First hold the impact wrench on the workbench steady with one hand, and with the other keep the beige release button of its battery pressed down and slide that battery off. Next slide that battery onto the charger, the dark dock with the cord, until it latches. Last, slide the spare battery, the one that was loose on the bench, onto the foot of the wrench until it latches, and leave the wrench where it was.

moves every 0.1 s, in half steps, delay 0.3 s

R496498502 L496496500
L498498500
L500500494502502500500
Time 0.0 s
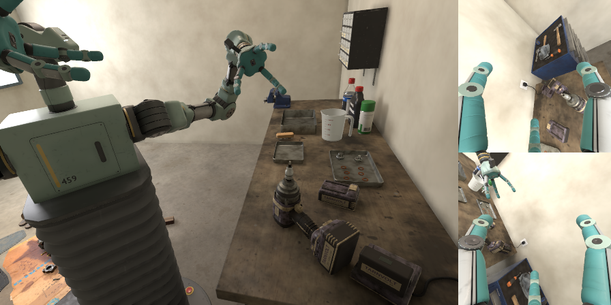C527 R443495354595507530530459414142t500418647i571541647m429541647e362535289 L520531426525533409407533486142t500582647i571459647m429459647e482572506

L504504482504506500500e518496488
L508510466508510502500e534492478
R496498500 L511516446512514502500e550488465
L515524428516518502500e561482453
L515528412522522502500e573474441
L515532398528526500500e579466433
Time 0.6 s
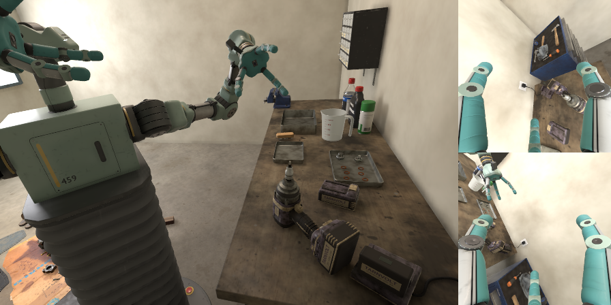C527 R442495355595507530531459414142t500418647i571541647m429541647e362535289 L521532423522535409406533490142t500582647i571459647m429459647e484572505

L511536388534528498500e583450423
L507538380538528496500e583440415
L501538378544528492500e581428405
L499540378550528487500e577414399
L495538384554526481500
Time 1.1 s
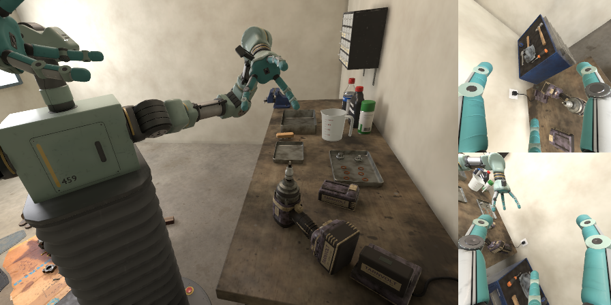C527 R443495354595507530531459414142t500418647i571541647m429541647e362535289 L524540405508550414406532510142t500582647i571459647m429459647e497567494

L495536394558522477500e557396389
L497534408560518473500e543384392
L501528424562514469500e529378396
L509518442562510465500e513372404
L516510462562504463500e499368408
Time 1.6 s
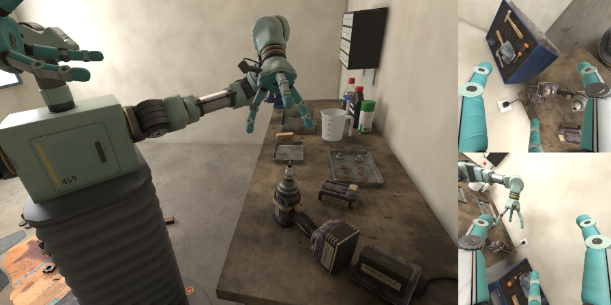C527 R443495354595507530531459414142t500418647i571541647m429541647e362535289 L524549382500576435413531538142t500582647i571459647m429459647e512550475

L522500478560500461500e487374416
L526490494556496461500e475380426
L530478504550492461500e467388434
L532470514544490464500e463398444
L530464520538488466500e461410452
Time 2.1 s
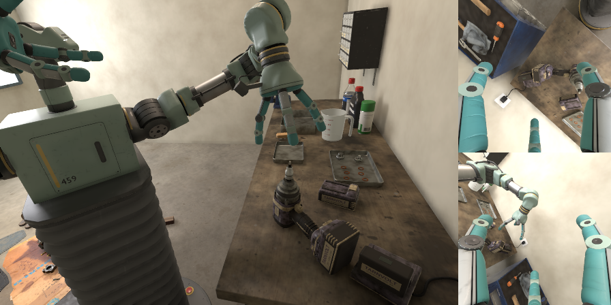C527 R442495354595507530531460414142t500418647i571541647m429541647e362535289 L528553373516594471422530555142t500582647i571459647m429459647e515527457

L526464522534488470500e464424460
L520466522528488476500e468438466
L516470520520490482500e474452474
L510476514514494486500e482468480
Le490482488
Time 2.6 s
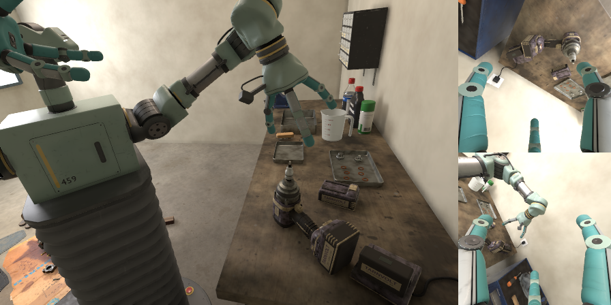C527 R442495354595507530531459414142t500418647i571541647m429541647e362535289 L535548377539592500425531559142t500582647i571459647m429459647e509507447

hold
hold
hold
hold
hold
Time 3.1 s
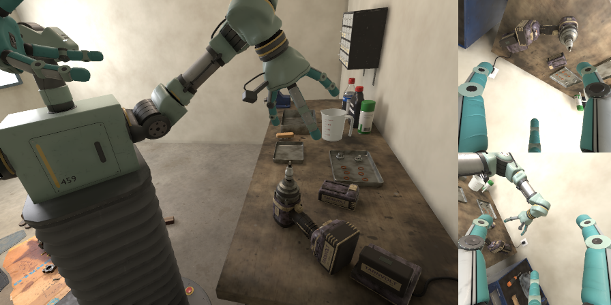C527 R443495354595507530531459414142t500418647i571541647m429541647e362535289 L537544379545589508426532559142t500582647i571459647m429459647e505501444

L494494502
L492494502
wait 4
L496516500500498502500t500492500i493504500m507504500e512516490
L496538498502498504500t500488500i489506500m511506500e526534488
L496570498504496510500t500489500i490506500m510506500e540558482
L498594496506496514500t500492500i491505500m509505500e546568475
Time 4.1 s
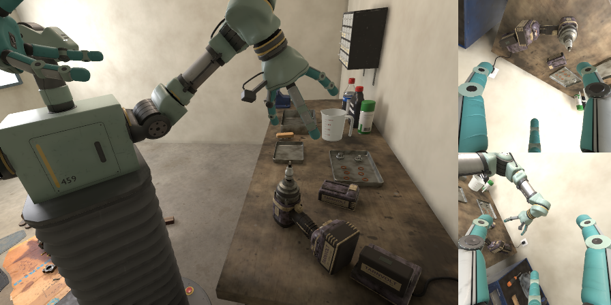C527 R442495354595507530531459414142t500418647i571541647m429541647e362535289 L537544379545589508426532559142t500582647i571459647m429459647e505501444

L498618494510494518500t500494500i490506500m510506500e544570470
L496634494512492522500t500495500i490506500m510506500e542570464
L494644492514490526500t500494500i491505500m509505500
L494650494514488530500t500493500i490506500m510506500
L496650494514490530500t500492500i490506500m510506500
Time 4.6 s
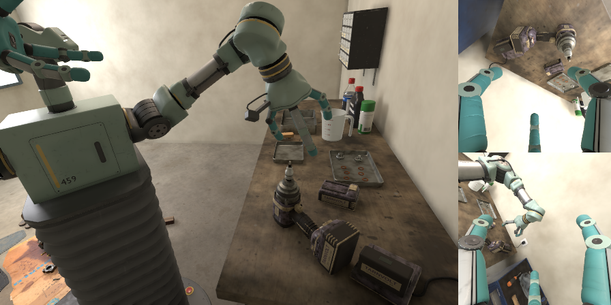C527 R443495354595507530531459414142t500418647i571541647m429541647e362535289 L537557378539591512423526558114t500567647i556468647m444468647e511510442

L498650496512490528500t500492500i491505500m509505500
L500640500510492522500t500492500i496502500m504502500
L502626506508494518500t500491500i498501500m502501500
L502604512t500492500
L502580516t500499500i494504499m506504499
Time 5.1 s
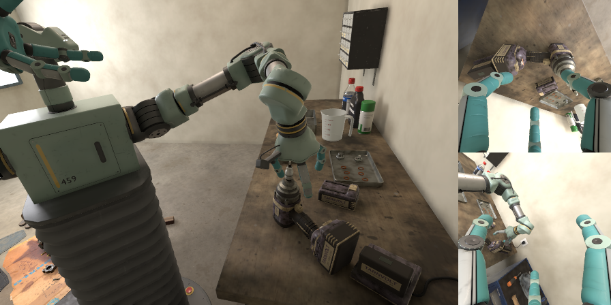C527 R442495354595507530531459414142t500418647i571541647m429541647e362535289 L536586377521595523416505554084t500556647i541476647m459476647e518523434

L500550514t500491498i483510496m517510496
Lt500495499i496503499m504503499
Lt500499500i505497501m495497501
hold
Li506496501m494496501
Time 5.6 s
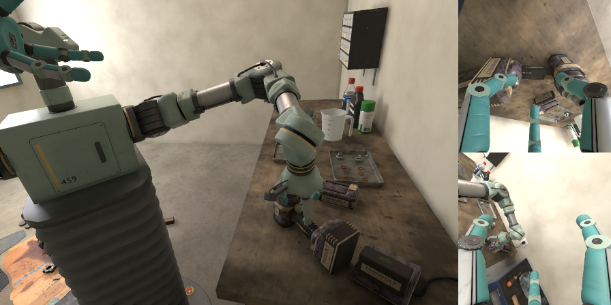C527 R443495354595507530531459414142t500418647i571541647m429541647e362535289 L537607379512595527414496552066t500546647i533481646m467481646e521534431

hold
hold
hold
L498496502
hold
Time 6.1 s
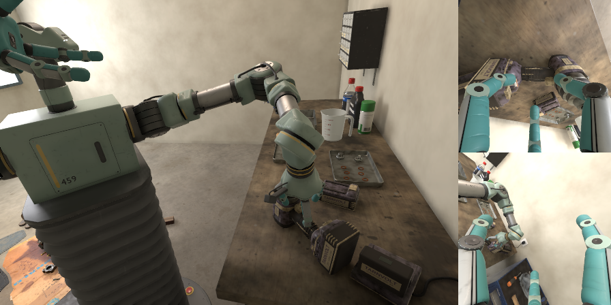C527 R443495354595507530531459414142t500418647i571541647m429541647e362535289 L537608379512595527415496552073t500545647i538478647m462478647e521534431

hold
L500518506
L504540514
L506564520500498500500
L508576524
L508582526
L508584526
L508582526
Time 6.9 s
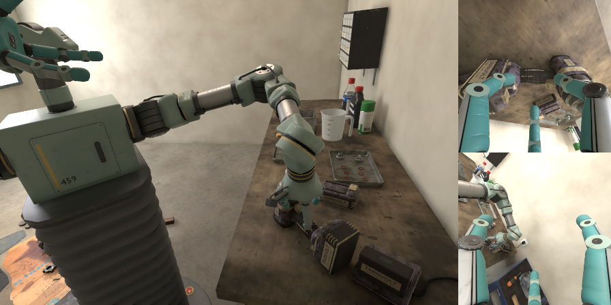C527 R442495354595507530531459414142t500418647i571541647m429541647e362535289 L537613381512595527414496552073t500545647i538478647m462478647e522537432

L506578524
L506568522
L504554518
L502534512
hold
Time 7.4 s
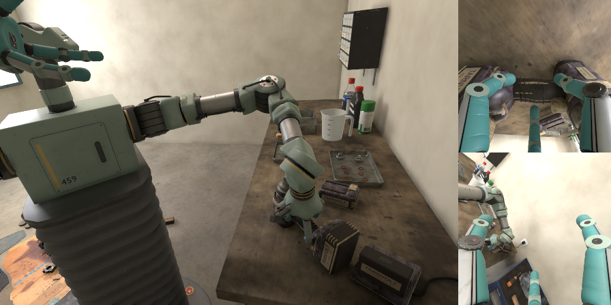C527 R443495354595507530531459414142t500418647i571541647m429541647e362535289 L540630385512595527414496551073t500545647i538478647m462478647e523545434

hold
hold
hold
Rt500505500i496498500m504498500 Lt500495500i496503500m504503500
hold
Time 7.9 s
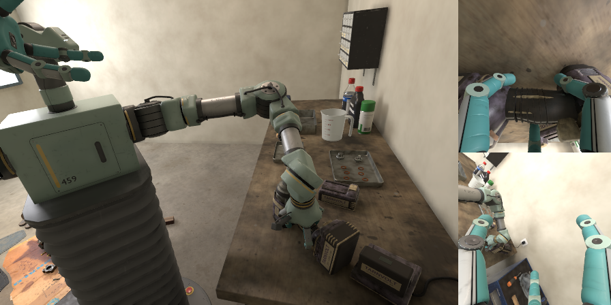C527 R442495354595507530531459414142t500418647i571541647m429541647e362535289 L541637387512596527414496551073t500545647i538478647m462478647e523549434

Rt500504500i496498500m504498500 Lt500495500i496503500m504503500
Rt500503500i497498500m503498500 Lt500495500i495502500m505502500
Rt500503500i497498500m503498500 Lt500495500i495502500m505502500
Rt500503500i497498500m503498500 Lt500495500i495502500m505502500
Rt500503500i497498500m503498500 Lt500494500i495503500m504503500
Rt500503500i497498500m503498500 Lt500494500i496503500m504503500
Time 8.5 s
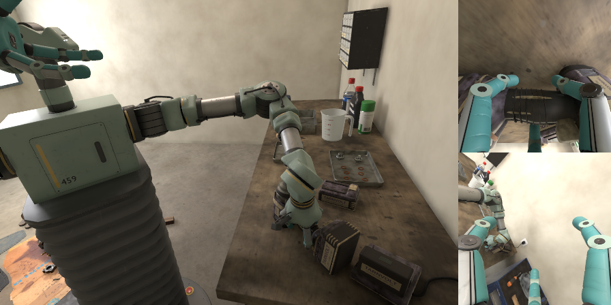C527 R442495354595507530531459414134t500425647i565538647m435538647e362535289 L540637387512596527414496551060t500538647i533481647m467481647e523549434

Rt500503500i497498500m503498500 Lt500494500i496503500m504503500
Rt500503500i497498500m503498500 Lt500494500i495503500m500501500
Rt500503500i497498500m503498500 Lt500493499
Rt500503500i497498500m503498500 Lt500492499i495503500
Rt500503500i497498500m503498500 Lt500492499i495503500m501501499
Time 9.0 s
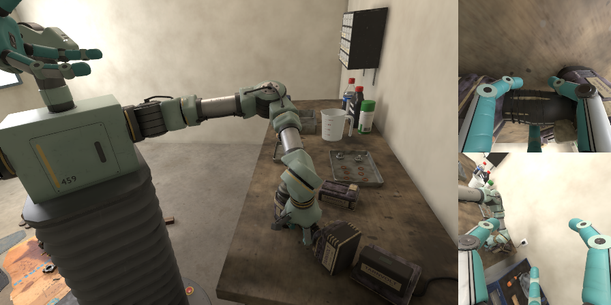C527 R442495354595507530531459414123t500430647i560534647m440534647e362535289 L540637387512596527414496551048t500533647i526485647m472483647e523549434

Rt500503500i497498500m503498500 Lt500493499i495503500
Rt500503500i497498500m503498500 Lt500493499i495503499
Rt500503500i497498500m503498500 Lt500493499i494503499m501502499
Rt500503500i497498500m503498500 Lt500493499
Rt500503500i496498500m504498500 Lt500493499i495502500m501502500
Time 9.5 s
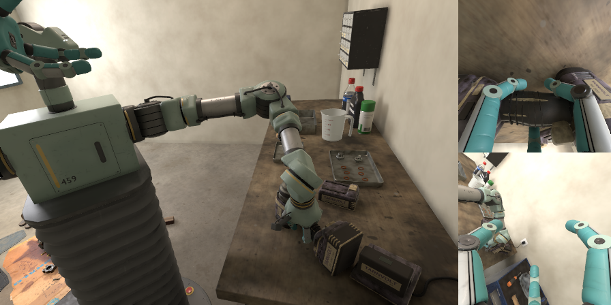C527 R442495354595507530531459414113t500435647i556532647m444532647e362535289 L540637387512596527414496551041t500527647i520489647m470481647e523549434

Rt500503500 Lt500493499i495502500m500502500
Rt500503500i496498500m504498500 Lt500493499i494503499
Rt500503500i496498500m504498500 Lt500493499i494503499
Rt500503500 Lt500492499i494503499m501502499
Rt500503500i496498500m504498500 Lt500492499i494503499
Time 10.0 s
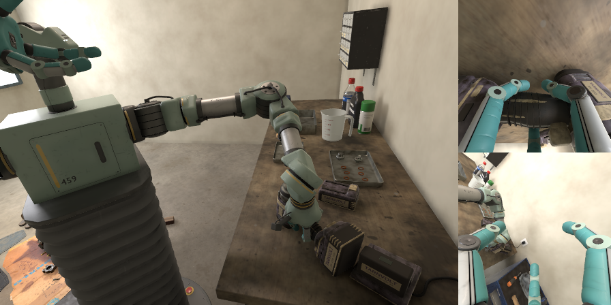C527 R442495354595507530531459414102t500439647i551529647m449529647e362535289 L540637387512596527414496551035t500521648i516491648m468480647e523549434

Rt500504500i496498500m504498500 Lt500492499i493503499m501502499
Ri496498500m504498500 Lt500492498i493503499m501502499
Rt500503500i496498500m504498500 Lt500491498i493503499m500502499
Rt500503500i496498500m504498500 Lt500491498i493503498
Rt500503500i496498500m504498500 Lm500502500
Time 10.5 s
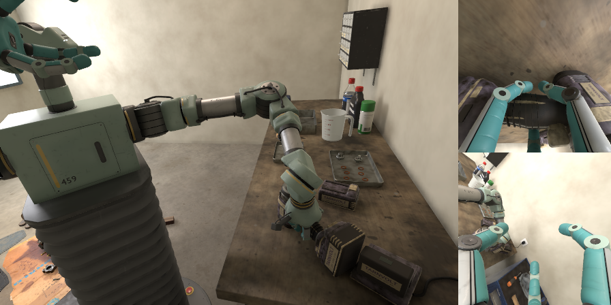C527 R442495354595507530531459414091t500444647i545526647m455526647e362535289 L540637387512596527414496551029t500515648i511495648m466478647e523549434

Rt500504500i496497500m504497500 Lt500493496i491504495m506506498
Rt500504500i496497500m504497500 Lt500483490i479511486m520514494
Rt500505500i496497500m504497500 Lt500475483i470516474m533521485
Rt500505500i495498500m505498500 Lt500475483i470516473m533522484
Rt500505500i495498500m505498500 Lt500481488i476512481m526517490
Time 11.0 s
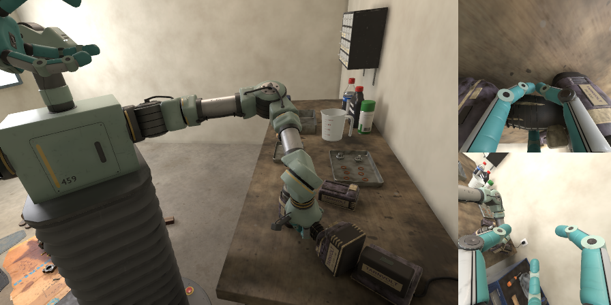C527 R443495354595507530531459414079t500449647i540523647m460523647e362535289 L540638387512596527414496551024t500510647i507497647m465477647e523549434

Rt500505500i495497500m505497500 Lt500479486i474513478m529519488
Rt500505500i495497500m505497500 Lt500481489i477512482m525517491
Rt500505500i495497500m505497500 Lt500480488i475513480m527518489
Rt500506500i495497500m505497500 Lt500478486i473514477m530520487
Rt500506500i495497500m505497500 Lt500480487i475513480m527518489
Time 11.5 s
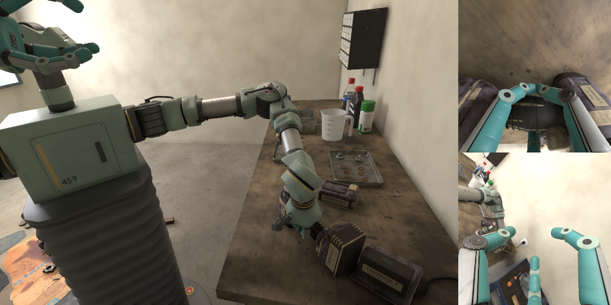C527 R443495354595507530531459414064t500457647i533519647m467519647e362535289 L541638388512596527414496551020t500508646i505499646m466478646e523549434

Rt500506500i495497500m505497500 Lt500478486i473514477m530520487
Rt500506500i495497500m505497500 Lt500475483i470516473m533522484
Rt500506500i495497500m505497500 Lt500474482i469516471m535523483
Rt500506500i495497500m505497500
Rt500506500i495497500m505497500
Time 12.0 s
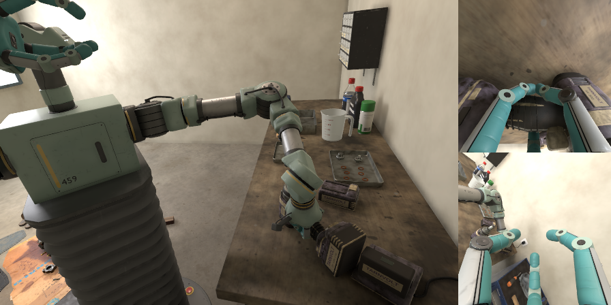C527 R443495354595507530531459414046t500466647i526515647m474515647e362535289 L541638388512596527414496551020t500508646i505499646m466478646e523549434

Rt500506500i495497500m505497500
Rt500506500i495497500m505497500
Rt500506500i495497500m505497500
Rt500506500i495497500m505497500
Rt500506499i494497499m506497499
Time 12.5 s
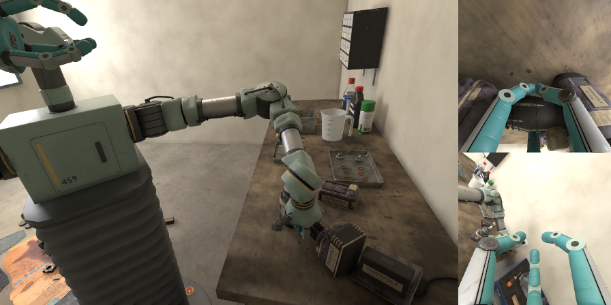C527 R443495354595507530531459414029t500476647i519511647m481511647e362535289 L541638387512596527414496551019t500508646i505498646m466478646e523549434

Rt500506499i494497499m506497499
Rt500505500i495497500m505497500
R496508502502500500500t500504500i496497500m504497500
R500528502504500504500t500504500i496497500m504497500
R504558502510502510500t500505500i495497500m505497500
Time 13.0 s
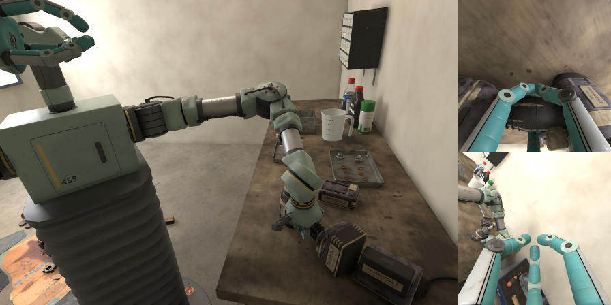C527 R443495354595507530531460414011t500485646i511507647m489507647e362535289 L541638387512596527414496551019t500508646i505498646m466478646e523549434

R510584502514502516500t500505500i495498500m505498500
R512604504520504522500t500505500 L496484500
R514612504524504526500t500505500 L496476500500500498500
R514618506528506530500t500504498i492496496m507496496 L496462500502500494500
R514620506530508532500t500505498m508495496e520574500 L496444500504502490500
